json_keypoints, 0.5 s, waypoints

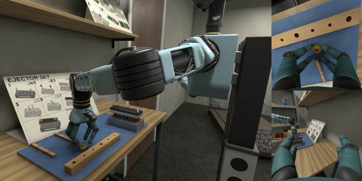R 473 -319 1157, 46 89 -7, 89 -46 2, 112, tips 19 -66 131, 19 66 131, -19 66 131, -19 -66 131. L 427 389 912, 0 0 -100, 30 95 0, 23, tips 19 20 131, 19 -20 131, -19 -20 131, -19 20 131. Base. Camera 5 774 1226, 46 -87 -20, -88 -47 4
{"right": {"points": [417.9, -425.6, 1165.8, 414.4, -289.1, 1155.7, 531.4, -349.5, 1158.9], "thumb": [18.6, -65.8, 131.2], "index": [18.6, 65.7, 131.2], "middle": [-18.6, 65.7, 131.2], "ring": [-18.6, -65.7, 131.2]}, "left": {"points": [426.4, 389.2, 1032.4, 433.1, 409.6, 912.4, 420.2, 368.3, 912.4], "thumb": [18.7, 19.6, 130.8], "index": [18.6, -19.9, 130.9], "middle": [-18.6, -20.0, 131.2], "ring": [-18.6, 19.9, 130.8]}, "base": [0.0, 0.0, 0.000]}

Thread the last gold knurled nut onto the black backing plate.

{"right": {"points": [417.8, -425.8, 1165.6, 414.3, -289.4, 1155.6, 531.4, -349.7, 1158.9]}, "left": {"points": [426.1, 389.1, 1010.4, 431.5, 405.6, 890.3, 421.1, 372.2, 890.4], "thumb": [18.7, 15.6, 130.8], "index": [18.6, -15.9, 130.9], "middle": [-18.6, -15.0, 131.2], "ring": [-18.6, 15.9, 130.8]}, "base": [-0.1, 0.2, 0.000]}
